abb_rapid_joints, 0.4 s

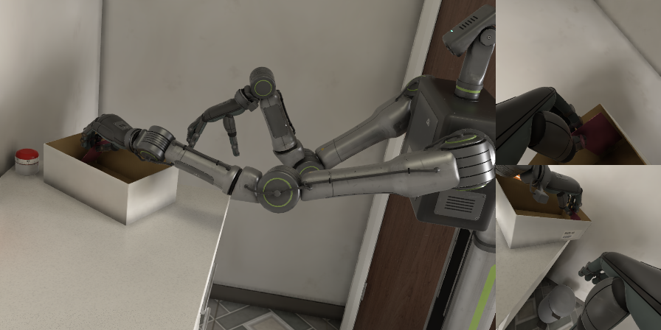R joints 51 -6 104 -10 -116 11, 703 -90 92, 0 0 -100, 100 0 0, 114, tips 18 -13 147, 25 124 148, 5 125 149, -15 125 145, -33 123 122. L joints 67 9 38 55 -30 -42, 1007 57 106, 58 -33 -75, -64 39 -66, 0, tips 18 -49 146, 25 -65 148, 5 -64 148, -15 -61 145, -33 -65 130. Torso joints 688. Camera 545 1534 783, 3 -91 -41, -99 -9 14
T_ROB_R: MoveAbsJ [50.7,-5.6,104.2,-9.7,-115.8,11.1], vmax, fine, tool0;
T_ROB_R: g_MoveTo 114.2;
T_ROB_R: Set_thumb [17.7,-12.6,147.0];
T_ROB_R: Set_index [25.1,124.1,148.4];
T_ROB_R: Set_middle [4.7,124.6,149.1];
T_ROB_R: Set_ring [-14.9,125.1,144.7];
T_ROB_R: Set_little [-33.4,122.9,122.4];
T_ROB_L: MoveAbsJ [66.9,8.7,37.8,54.8,-30.4,-41.8], vmax, fine, tool0;
T_ROB_L: g_MoveTo 0.0;
T_ROB_L: Set_thumb [17.6,-49.0,146.3];
T_ROB_L: Set_index [24.7,-65.0,148.1];
T_ROB_L: Set_middle [4.8,-64.3,148.5];
T_ROB_L: Set_ring [-14.7,-61.4,144.8];
T_ROB_L: Set_little [-33.1,-64.7,130.3];
Set_torso [687.8];

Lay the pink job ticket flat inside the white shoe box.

T_ROB_L: MoveAbsJ [67.4,8.3,34.6,57.7,-28.6,-45.5], vmax, fine, tool0;
T_ROB_L: Set_thumb [17.6,-48.5,145.6];
T_ROB_L: Set_index [24.8,-66.0,148.2];
T_ROB_L: Set_middle [4.8,-65.3,148.5];
T_ROB_L: Set_ring [-14.7,-62.9,144.8];
T_ROB_L: Set_little [-33.2,-65.5,130.3];
